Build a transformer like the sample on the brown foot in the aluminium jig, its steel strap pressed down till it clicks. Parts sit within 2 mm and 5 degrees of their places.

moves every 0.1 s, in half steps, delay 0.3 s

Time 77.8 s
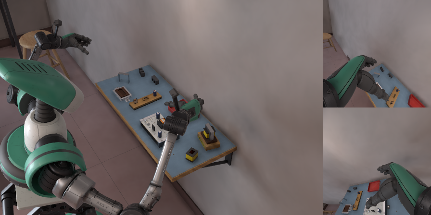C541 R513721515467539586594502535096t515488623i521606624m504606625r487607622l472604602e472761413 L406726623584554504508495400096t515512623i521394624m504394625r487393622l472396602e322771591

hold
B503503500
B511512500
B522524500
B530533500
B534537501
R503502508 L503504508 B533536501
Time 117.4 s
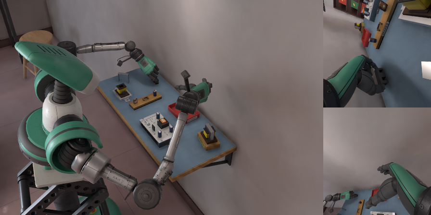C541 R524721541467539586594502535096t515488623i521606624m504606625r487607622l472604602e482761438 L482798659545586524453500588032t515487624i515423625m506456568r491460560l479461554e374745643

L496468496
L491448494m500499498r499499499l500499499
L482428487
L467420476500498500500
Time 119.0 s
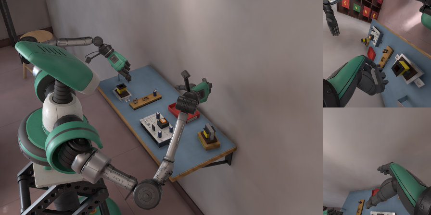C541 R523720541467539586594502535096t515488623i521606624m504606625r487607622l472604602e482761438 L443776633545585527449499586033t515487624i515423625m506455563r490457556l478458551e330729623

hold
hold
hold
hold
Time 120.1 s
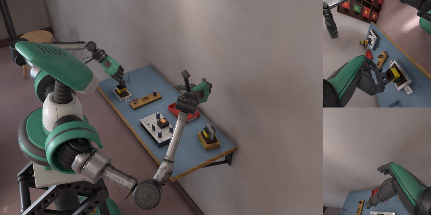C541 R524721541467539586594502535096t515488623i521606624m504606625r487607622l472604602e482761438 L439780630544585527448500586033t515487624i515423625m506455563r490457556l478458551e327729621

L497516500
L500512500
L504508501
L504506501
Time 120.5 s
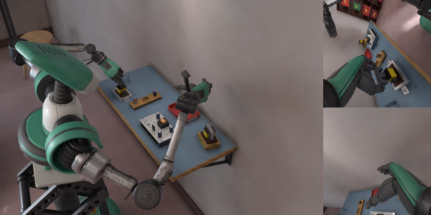C541 R524721541467539586594502535096t515488623i521606624m504606625r487607622l472604602e482761438 L438783630544585528446500584033t515487624i515423625m506455563r490457556l478458551e326728620

L503506500
L501510499
L499514499
L499516499
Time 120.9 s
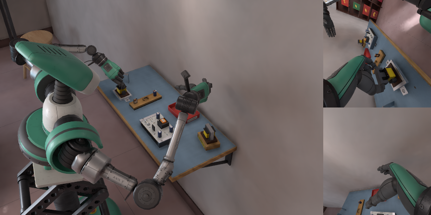C541 R524721541467539586594502535096t515488623i521606624m504606625r487607622l472604602e482761438 L439785630544585528446500584033t515487624i515423625m506455563r490457556l478458551e327728621

L500514500
L500512500
L500506500
hold
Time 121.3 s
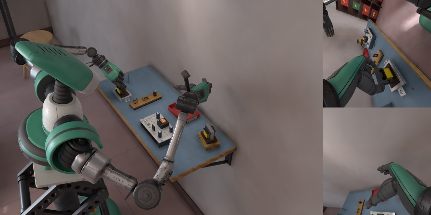C541 R524721541467539586594502535096t515488623i521606624m504606625r487607622l472604602e482761438 L439788630544585528446500584033t515487624i515423625m506455563r490457556l478458551e327729621

Lt503479497
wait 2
Lt501489499i501511499
L500500500t499500500i500500501
Lt500501500i500499500
Lt500501500i500499500
Lt500502500i500498499
Lt500502500i500498500
Lt500504500i500495500m500501504r500502504l500501503
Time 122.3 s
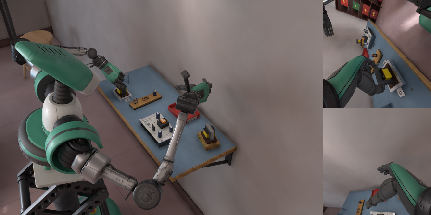C541 R524721541467539586594502535096t515488623i521606624m504606625r487607622l472604602e482761438 L439789630544585528446500584036t515489624i515421626m506455563r490457556l478458551e328729621

L500498500t500502500m500502507r500501503
L500492500m500502507r500502507l501502506
L500484500m500500506r500500504l501501503
L499468507500494500500m500499505r500500504l501502503
L500454517500488500500t500501500i500498500r500500502l501501503
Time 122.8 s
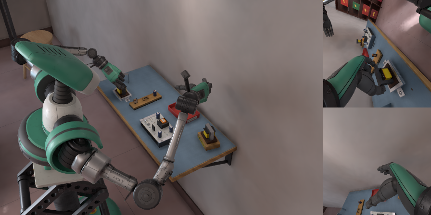C541 R524721541467539586594502535096t515488623i521606624m504606625r487607622l472604602e482761438 L439788630544585528446500584041t514492624i515415626m506457569r490458560l478460554e328729621

L502448535497474500500t500506500i500493500r500500502
L503452557496458501500r500500502l500500502
L502462575497446503500r500501501
L503474582497440503500r500501501e509470503
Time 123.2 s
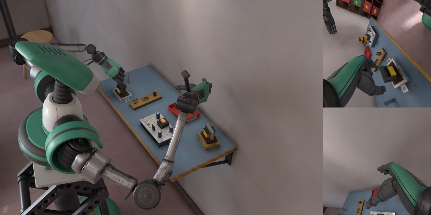C541 R524720541467539586594502535096t515488623i521606624m504606625r487607622l472604602e482761438 L439780634541585531439500579044t514494624i515413626m506456574r490459564l479461558e326727620

L503488582497442503500r500501501e517468508
L505498575497446500500e523466511
L503512559499458501500e523472511
L503520540500470500500
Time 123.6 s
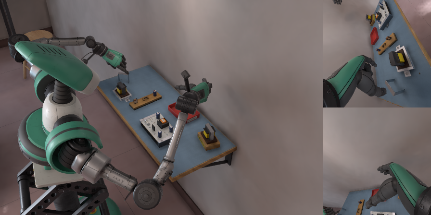C541 R524720541467539586594502535096t515488623i521606624m504606625r487607622l472604602e482761438 L439775648526587541415500553050t514498624i515408626m506456574r490460565l479461559e327723620

L500522520500484500500
L499514507
L499506501
hold
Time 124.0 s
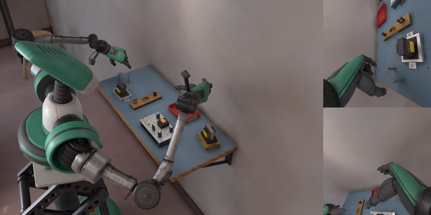C541 R524721541467539586594502535096t515488623i521606624m504606625r487607622l472604602e482761438 L439778659514588545404500529051t514498624i515408626m506456574r490460566l479461559e332717622

hold
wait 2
L500508497
L499520496
L499536496501498501500
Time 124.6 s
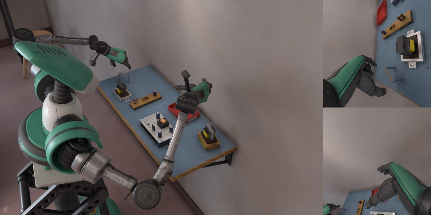C541 R524721541467539586594502535096t515488623i521606624m504606625r487607622l472604602e482761438 L439779660513588546404500528051t514498624i515408626m506456574r490460566l479461559e332717622

L499546496t500497500i500502500
L500544497t500492500i500507500
L499538499t500488500i500511500
L499526499t500489500i500511500
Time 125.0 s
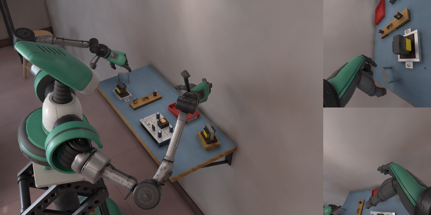C541 R524721541467539586594502535096t515488623i521606624m504606625r487607622l472604602e482761438 L439784659512588546404499527050t514498624i515408626m506456574r490460566l479461559e333717623

L499514499t501500500i500502500
Lt501496500i501505500m500500499r500500499
L500500500t502488499i502512499m500500497r500500497l501499498
Lt501480497i502519497
